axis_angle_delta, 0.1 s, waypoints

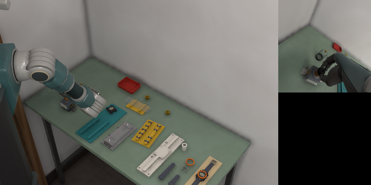R 449 -154 900, 0 0 -100, 64 -77 0, 15, tips 14 31 124, 24 61 125, 6 61 125, -10 40 60, -21 39 54. Base. Camera -1029 -466 2241, 73 -3 -68, -6 -100 -2

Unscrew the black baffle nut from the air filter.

position: 0.2 0.0 0.0; rotation: 0.01 0.00 1.00 53.8; gripper: 0.1; thumb: 0.3 2.0 -0.7; index: -0.1 -0.8 -0.2; middle: 0.0 -1.0 -0.5; ring: 0.0 0.1 -0.3; little: 0.0 0.1 -0.2
base: 0.0 0.1 0.1
